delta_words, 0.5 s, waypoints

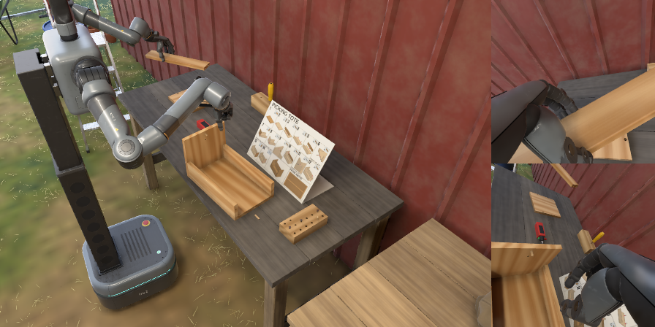R -108 910 1287, 1 100 0, 13 0 99, 8, tips 17 29 123, 25 63 125, 6 44 75, -13 40 66. L -423 923 1928, 20 98 -9, -42 0 -91, 57, tips 18 -9 124, 27 -83 125, 6 -82 124, -16 -82 121. Base. Camera 2048, -1 66 76, 100 1 0

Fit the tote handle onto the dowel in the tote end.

R right 2 down 1 near 2 tipaway 1 tipleft 1 open 1t499500501i500500500m500500500r500500500 L right 5 near 1 tipaway 0 close 15t504444479i497534491m500518496r500508499 B472499531
